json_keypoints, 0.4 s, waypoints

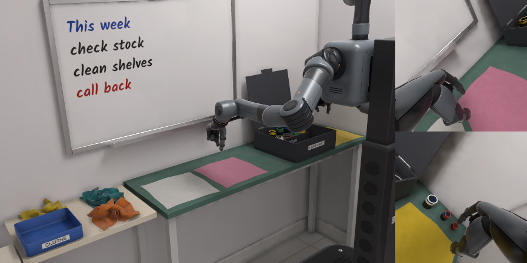R 501 -392 128, 4 -14 -99, 100 4 3, 27, tips 17 16 124, 26 76 125, 6 44 75, -13 40 66. L 416 448 142, 2 -1 -100, -98 20 -2, 20, tips 17 -21 124, 26 -71 125, 6 -44 75, -13 -40 67. Base. Camera -890 1463 740, 78 -54 -30, -58 -81 -5
{"right": {"points": [496.6, -375.0, 246.3, 477.5, -393.0, 126.9, 524.5, -390.9, 128.3], "thumb": [17.2, 16.1, 123.9], "index": [26.1, 75.6, 125.3], "middle": [5.6, 43.5, 75.3], "ring": [-13.1, 40.2, 66.3]}, "left": {"points": [414.1, 449.1, 262.3, 397.0, 451.7, 141.9, 435.9, 443.6, 142.8], "thumb": [17.0, -21.1, 123.5], "index": [25.7, -71.0, 125.1], "middle": [5.6, -43.8, 74.9], "ring": [-13.1, -40.2, 66.6]}, "base": [0.0, 0.0, 0.000]}

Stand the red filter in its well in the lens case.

{"right": {"points": [579.3, -393.3, 162.6, 563.9, -425.8, 45.6, 611.1, -421.9, 48.0], "thumb": [17.1, 16.4, 123.9], "index": [26.3, 75.8, 125.3], "middle": [5.6, 43.5, 74.9], "ring": [-13.0, 40.2, 66.6]}, "left": {"points": [414.3, 449.0, 262.1, 397.2, 451.6, 141.7, 436.2, 443.5, 142.6], "thumb": [17.0, -20.9, 123.5], "index": [25.4, -70.3, 125.0], "middle": [5.6, -44.2, 74.8], "ring": [-13.4, -40.0, 65.8]}}
